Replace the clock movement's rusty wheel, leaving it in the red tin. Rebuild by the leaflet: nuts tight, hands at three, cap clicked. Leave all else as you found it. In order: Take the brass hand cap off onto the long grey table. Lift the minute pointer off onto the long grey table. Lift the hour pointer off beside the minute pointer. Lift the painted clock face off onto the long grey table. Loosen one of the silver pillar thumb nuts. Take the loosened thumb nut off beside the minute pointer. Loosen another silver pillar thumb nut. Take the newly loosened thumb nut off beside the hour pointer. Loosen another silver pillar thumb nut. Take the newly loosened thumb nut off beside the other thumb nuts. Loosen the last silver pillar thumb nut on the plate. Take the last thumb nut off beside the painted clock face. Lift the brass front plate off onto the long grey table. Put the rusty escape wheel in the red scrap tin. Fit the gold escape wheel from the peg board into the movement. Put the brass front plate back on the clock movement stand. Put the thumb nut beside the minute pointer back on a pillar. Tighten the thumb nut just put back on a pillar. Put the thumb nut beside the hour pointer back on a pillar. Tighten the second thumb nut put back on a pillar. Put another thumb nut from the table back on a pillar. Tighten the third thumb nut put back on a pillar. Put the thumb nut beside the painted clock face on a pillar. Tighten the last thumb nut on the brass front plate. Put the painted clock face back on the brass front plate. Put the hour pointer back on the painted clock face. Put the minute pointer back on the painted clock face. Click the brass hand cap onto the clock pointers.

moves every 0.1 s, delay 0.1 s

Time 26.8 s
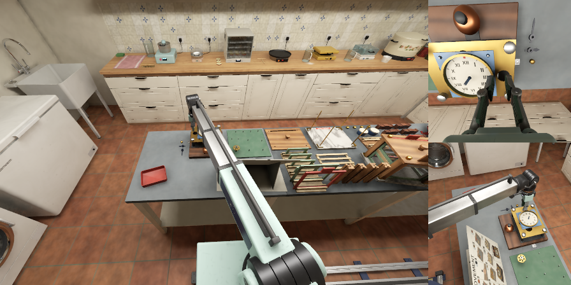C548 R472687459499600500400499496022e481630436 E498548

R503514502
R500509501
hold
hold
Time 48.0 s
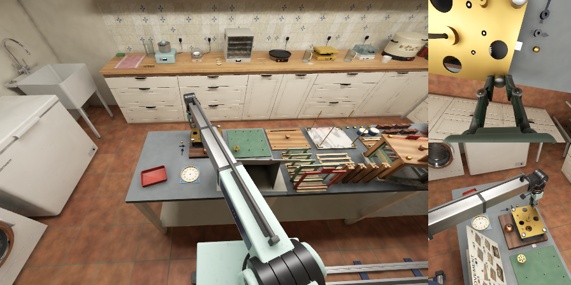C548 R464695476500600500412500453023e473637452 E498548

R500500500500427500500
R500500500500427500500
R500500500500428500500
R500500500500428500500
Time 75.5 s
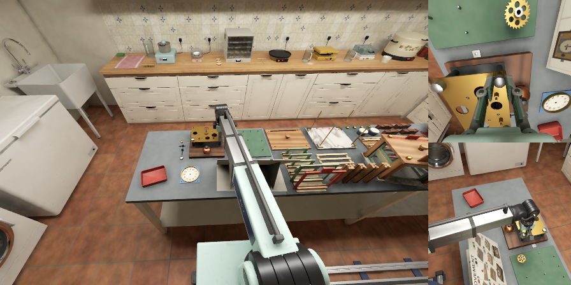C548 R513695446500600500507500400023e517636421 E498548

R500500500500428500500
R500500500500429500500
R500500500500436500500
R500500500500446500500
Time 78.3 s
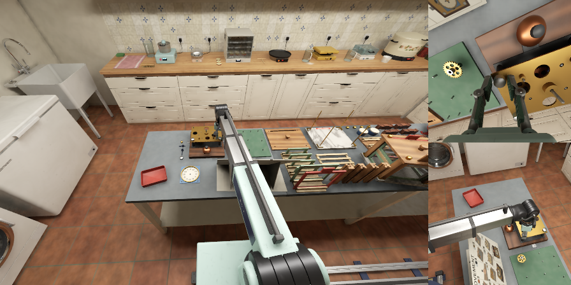C548 R513695446500600500414500551031e517636421 E498548

R500500500500573500500
R500500500500571500500
R500500500500563500500
R500500500500553500500
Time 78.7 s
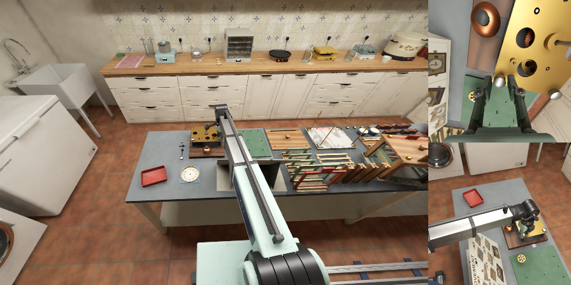C548 R513695446500600500473500596031e517636421 E498548

R500500500500542500500
R500500500500532500468
R500500500500519500500
hold
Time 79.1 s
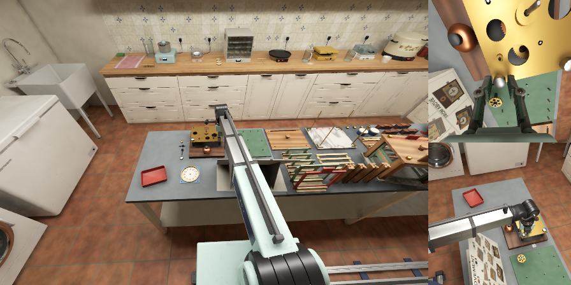C548 R513695446500600500523500597031e517636421 E498548

hold
hold
hold
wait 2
R500500500500475500500
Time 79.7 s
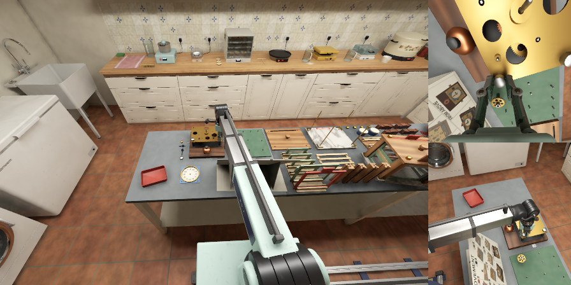C548 R513695446500600500527500596024e517636421 E498548

R500500500500450500500
R500500500500433500500
R500500500500429500500
R500500500500428500500
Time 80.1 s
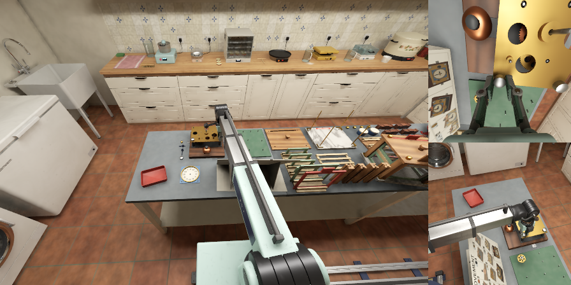C548 R513695446500600500459500591024e517636421 E498548

R500500500500428500500
R500500500500427500500
R500500500500427500500
R500500500500427500500
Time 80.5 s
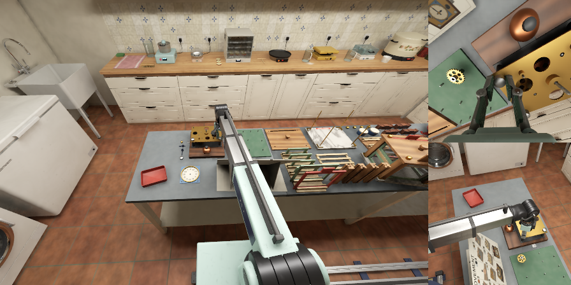C548 R513695446500600500407500536024e517636421 E498548

R500500500500428500500
R500500500500428500500
R500500500500427500500
R500500500500427500500
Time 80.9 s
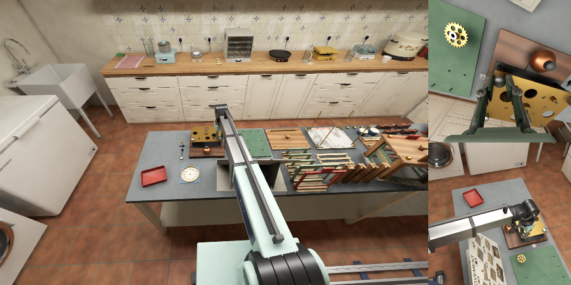C548 R513695446500600500420500441024e517636421 E498548

R500500500500427500500
R500500500500427500500
R500500500500427500500
R500500500500428500500
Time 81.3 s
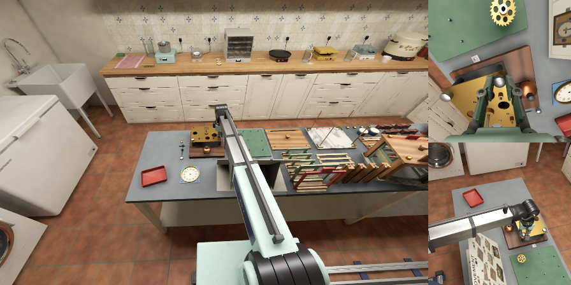C548 R513695446500600500496500400024e517636421 E498548

R500500500500428500500
R500500500500427500500
R500500500500429500500
R500499500500437500500
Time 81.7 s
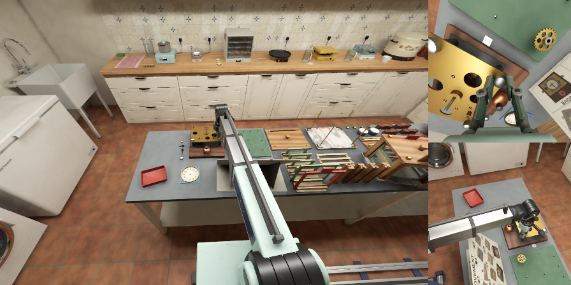C548 R513695446500600500575500434024e517636421 E498548

R500497500500447500500
R500496500500458500500
R500496500500468500500
R500497500500481500500
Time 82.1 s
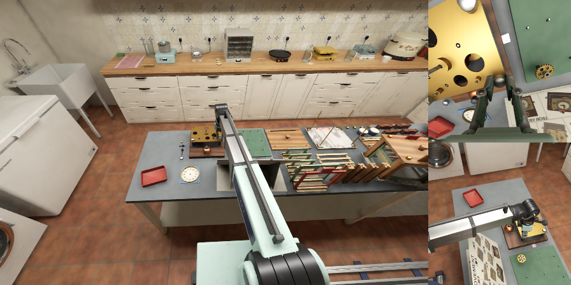C548 R513694446500600500598500481024e517635421 E498548

hold
hold
hold
hold
R499492500500506500500
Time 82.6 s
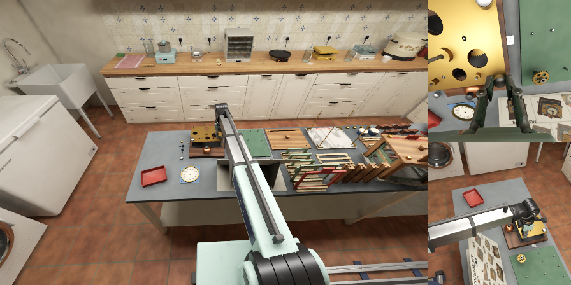C548 R513693446500600500600500492024e517635421 E498548

R496484500500514500500
R483480498500530500500
R467482496500543500500
R448487495500548500500
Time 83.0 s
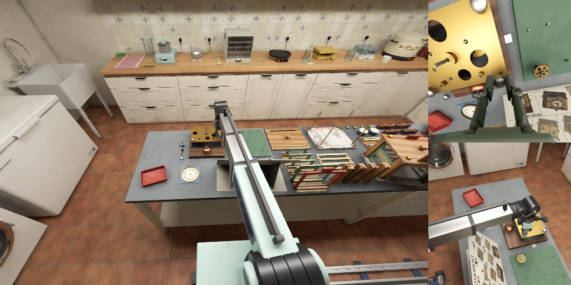C548 R510688445500600500595500469024e512630421 E498548

R436491494500548500500
R429496493500550500500
R426499492500553500500
R426500492500556500500
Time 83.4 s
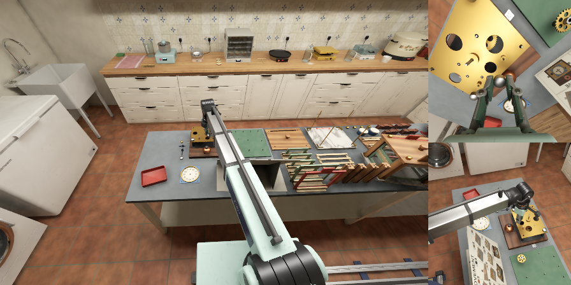C548 R490685443500600500567500425024e497628419 E498548

R426500492500557501500
R426500493500558501500
R426501493500558501500
R429508493500561500500
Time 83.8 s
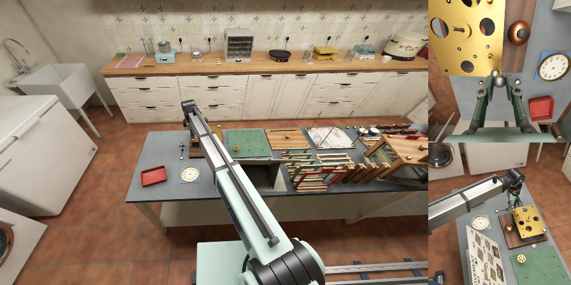C548 R461685440500600500495500400024e468628418 E498548

R434516493500563500500
R445530494500566500500
R456542495500568501500
R471552497500564501500
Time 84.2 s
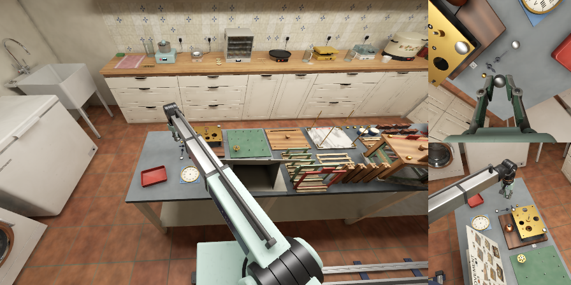C548 R440691438501600500433501425024e452632417 E498548

R484555498500556501500
R494547500500540500500
R498535500500524500500
R500526500500511500500
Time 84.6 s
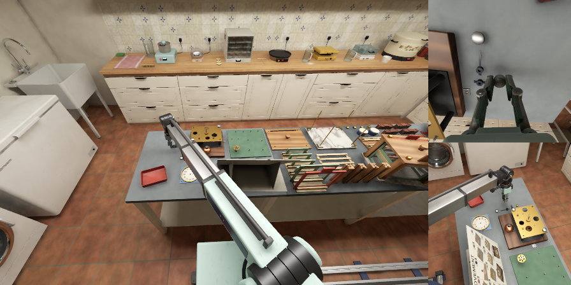C548 R432711438500600500401500489024e445651417 E498548

R500521500
R500514500
R500507500
hold
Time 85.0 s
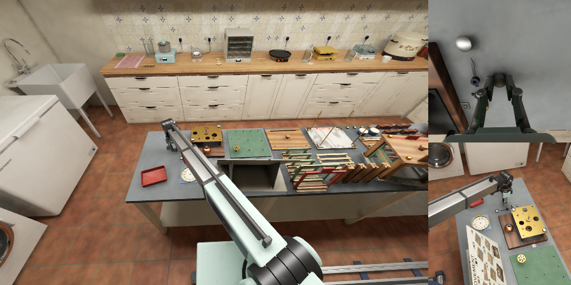C548 R432717438500600500400500495024e445656417 E498548

hold
R500501500500500500513
hold
hold
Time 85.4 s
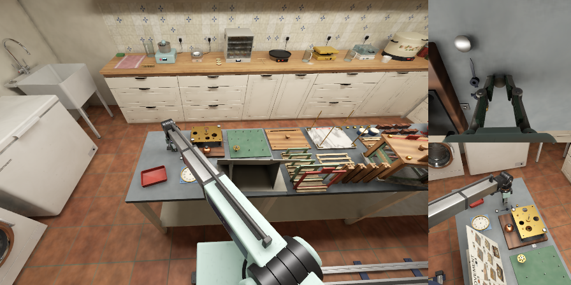C548 R432718438500600500400500495032e445656417 E498548

hold
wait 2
R500490500
R500478500500504500500
R501463500500521500500
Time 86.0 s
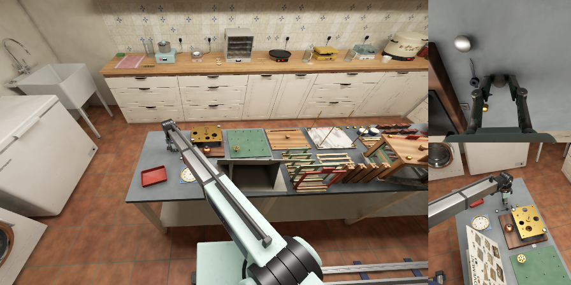C548 R432717438500600500400500495037e445656417 E498548

R503454500500541500500
R506451501500556500500
R510453502500562500500
R516459503500565500500
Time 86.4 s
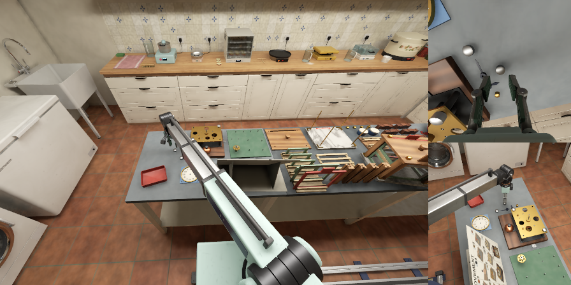C548 R433702438500600500406500535037e446643417 E498548

R522467504500565500500
R528475505500565500500
R533483506500564500500
R541490507500561500500
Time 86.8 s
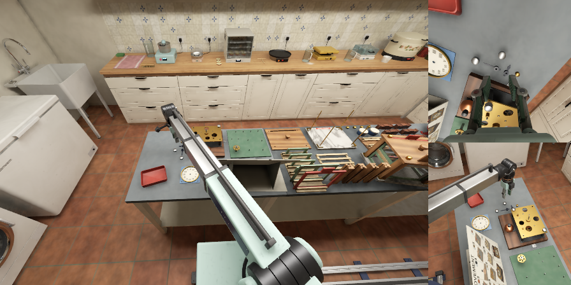C548 R441689439500600500469500595037e455630418 E498548

R547495508500557500500
R550501508500556500500
R547504508500556500500
R535509506500553500500
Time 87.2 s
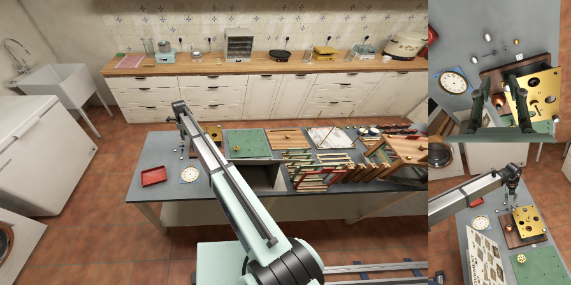C548 R458687442500600500539500592037e470630420 E498548

R522513504500546500500
R510518502500530499500
R503520501500515499500
R501516501
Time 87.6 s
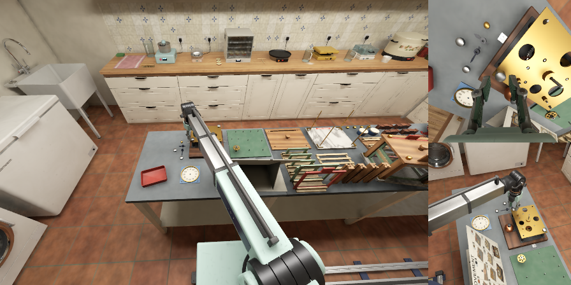C548 R465691443500600500577500563037e475633420 E498548

R500510500500501500463
R500504500
hold
hold
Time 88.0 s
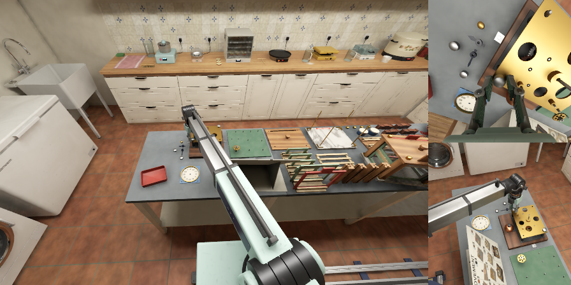C548 R466696443500600500580500560024e475637421 E498548

hold
hold
R500500500500475500500
R500500500500450500500
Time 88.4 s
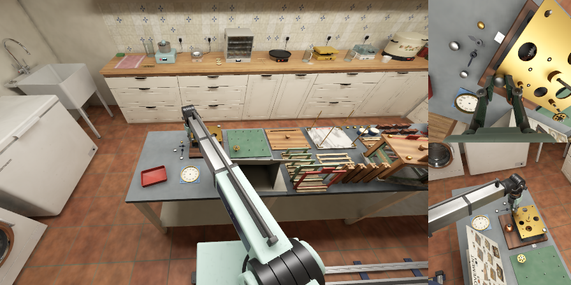C548 R466696444500600500576500565023e475637421 E498548

R500500500500433500500
R500500500500428500500
R500500500500427500500
R500500500500427500500
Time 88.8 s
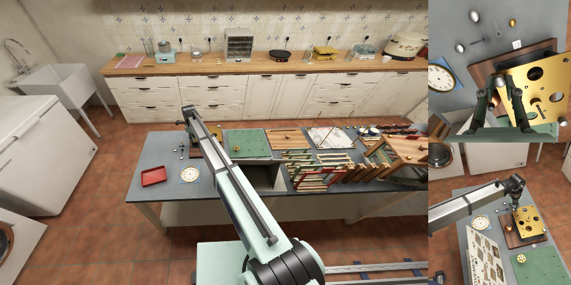C548 R466696444500600500501500600023e475637421 E498548

R500500500500428500500
R500500499500428500500
R500500499500427500500
R500500499500427500500
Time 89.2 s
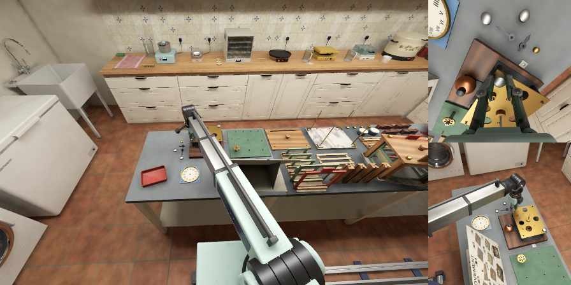C548 R466696444500600500430500572023e475637421 E498548

R500500499500427500500
R500500499500428500500
R500500499500428500500
R500500499500427500500
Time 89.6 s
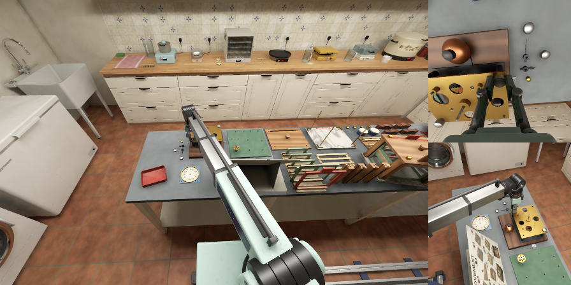C548 R466696444500600500400500491023e475637421 E498548

R500500499500427500500
R500500499500427500500
R501500499500428500500
R501500499500428500500
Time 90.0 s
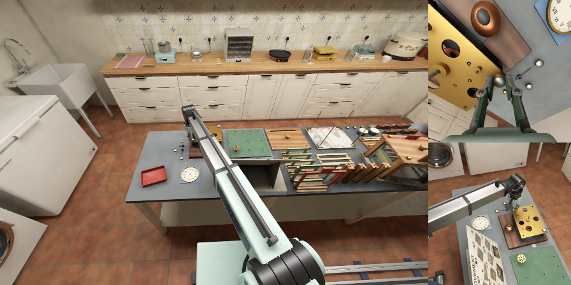C548 R465695444500600500445500416023e475637421 E498548

R501500499500427500500
R501500499500427499500
R501500500500427500500
R501500500500428500500
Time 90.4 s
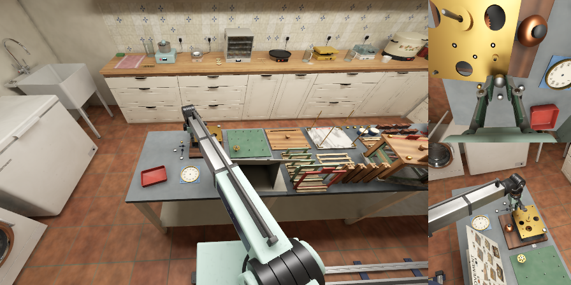C548 R465695443500600500531500405023e475637421 E498548

R501500500500428500500
R501500500500429500500
R500500500500436500500
R500500500500446500500
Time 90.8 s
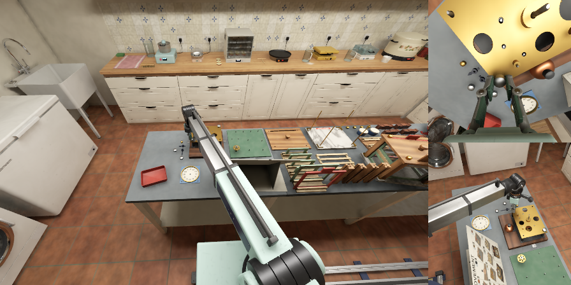C548 R466695443500600500596500471023e475637421 E498548

R500500500500458500500
R500500500500469500510
R500500500500481500508
hold
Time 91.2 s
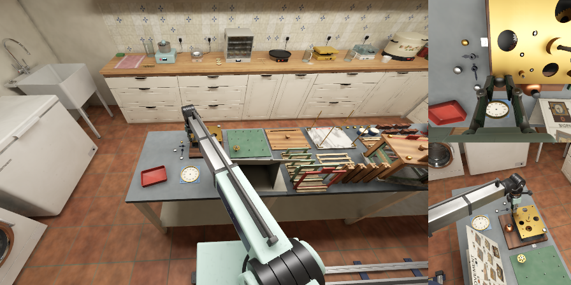C548 R466695443500600500599500514026e475637421 E498548

hold
R500500500500504500500
R500500500500525500500
R500500500500549500500
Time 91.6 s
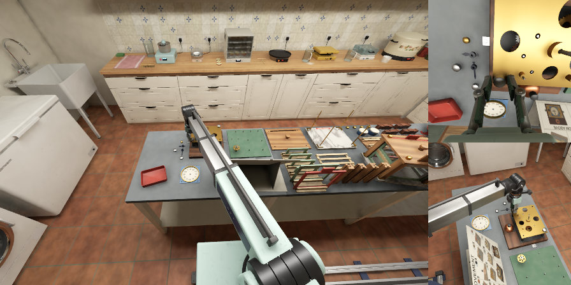C548 R466695443500600500599500512032e475637421 E498548

R500500500500565500500
R500500500500571500500
R500500500500572500500
R500500500500572500500
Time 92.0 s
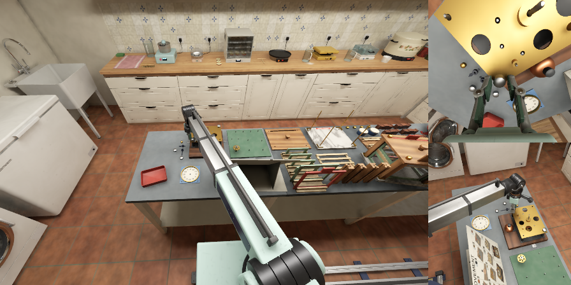C548 R466695443500600500580500440032e475637421 E498548

R500500500500572500500
R500500500500573500500
R500500500500573500500
R500500500500573500500
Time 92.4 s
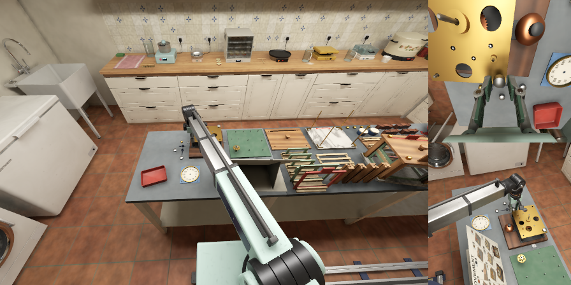C548 R466695443500600500492500400032e475637420 E498548

R500500500500572500500
R500500500500572500500
R500500500500573500500
R500500500500573500500
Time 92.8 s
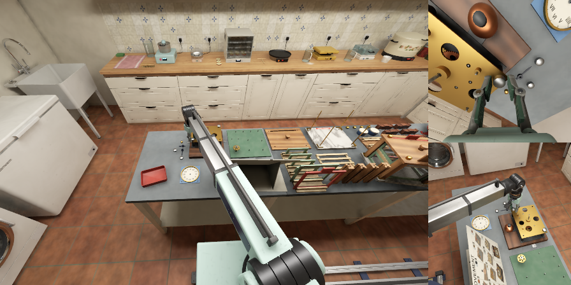C548 R466695443500600500424500435032e475637420 E498548

R500500500500573500500
R500500500500572500500
R500500500500572500500
R500500500500573500500
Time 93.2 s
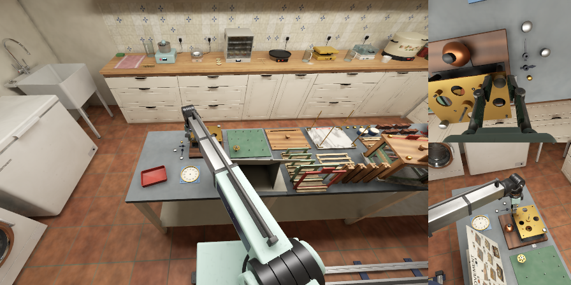C548 R466695443500600500402500518032e475637420 E498548

R500500500500573500500
R500500500500571500500
R500500500500563501500
R500500500500553501500
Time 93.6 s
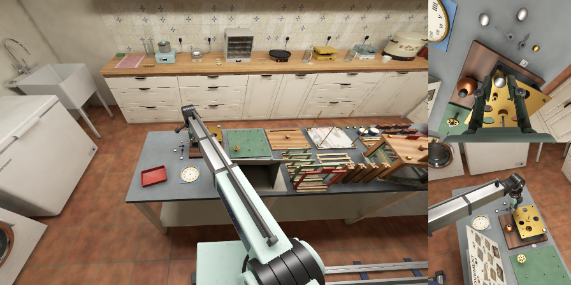C548 R465695443500600500460500592032e475637420 E498548

R500500500500542500500
R500500500500531500468
R500500500500519500500
hold
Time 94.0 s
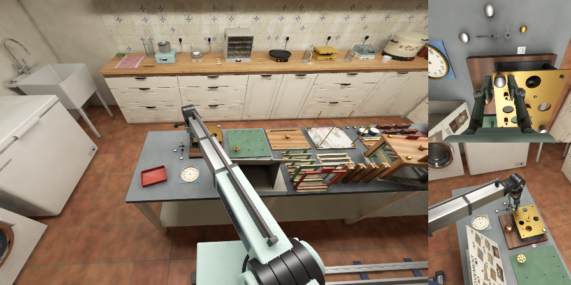C548 R465695444500600500501500600024e475637420 E498548

hold
hold
hold
R500500500500475500500
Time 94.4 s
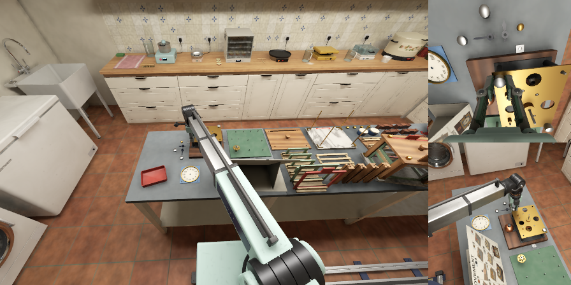C548 R466695444500600500504500600023e475637420 E498548

R500500500500450500500
R500500500500433500500
R500500500500429500500
R500500500500428500500
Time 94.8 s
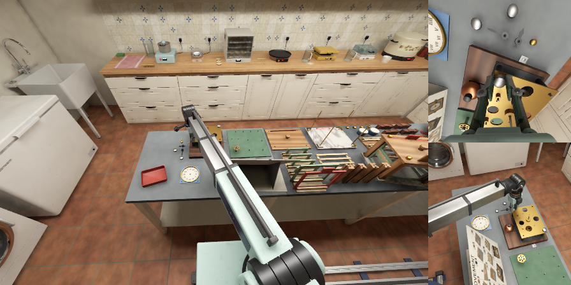C548 R465695444500600500448500585023e475637420 E498548

R500500500500427500500
R500500500500427500500
R500500500500427500500
R500500500500428500500
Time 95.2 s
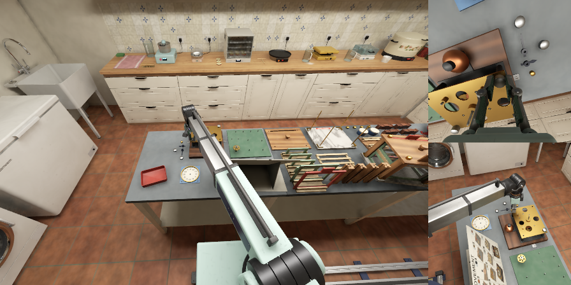C548 R466695444500600500400500502023e475637421 E498548

R500500500500428500500
R500500500500427500500
R500500500500427500500
R500500500500427500500
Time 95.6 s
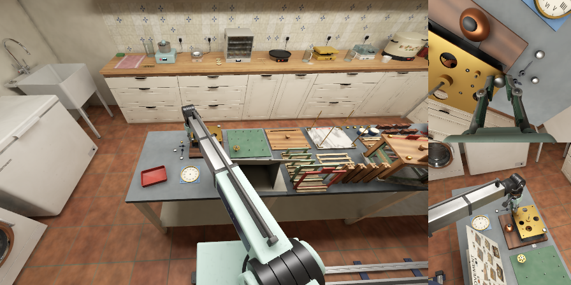C548 R466695444500600500428500431023e475636421 E498548

R500500500500427500500
R500500500500427500500
R500500500500428500500
R500500500500428500500
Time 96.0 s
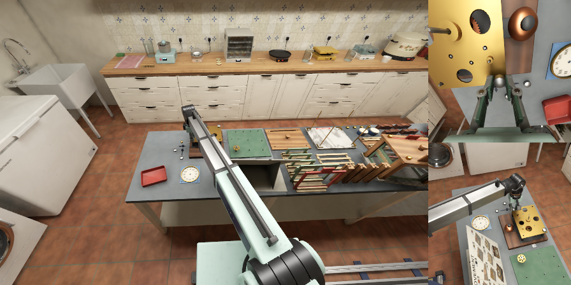C548 R466695444500600500520500402023e475636421 E498548

R500500500500427500500
R500500500500427500500
R500500500500429500500
R500500500500437500500
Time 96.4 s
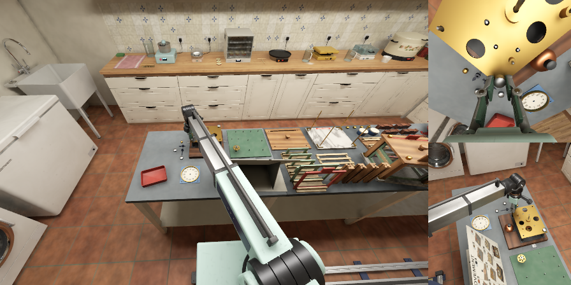C548 R466695444500600500583500444023e475636421 E498548

R500500500500447500500
R500500500500458500500
R500500500500468500510
R500500500500481500508
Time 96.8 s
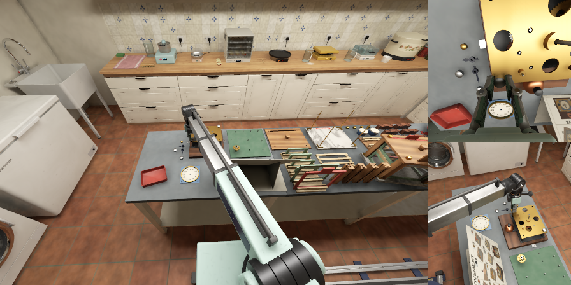C548 R465695444500600500600500504023e475636421 E498548

hold
hold
R500500500500504500500
R500500500500525500500
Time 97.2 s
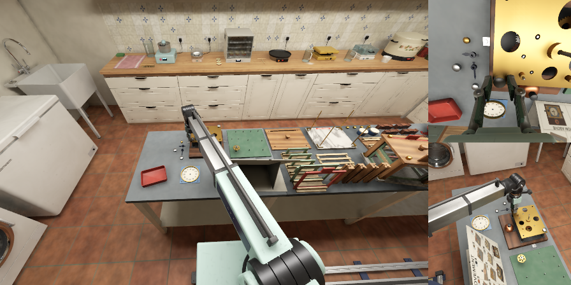C548 R465695444500600500599500515031e475636421 E498548

R500500500500548500500
R500500500500565500500
R500500500500571500500
R500500500500572500500
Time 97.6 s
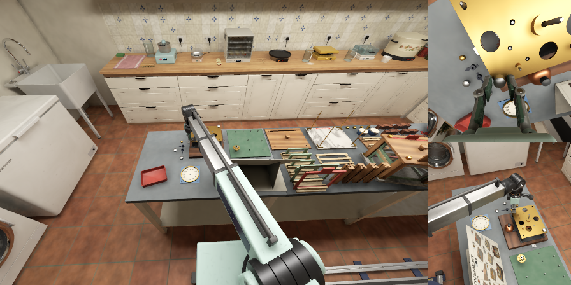C548 R466695444500600500586500449031e475636421 E498548

R500500500500572500500
R500500500500572500500
R500500500500573500500
R500500500500573500500
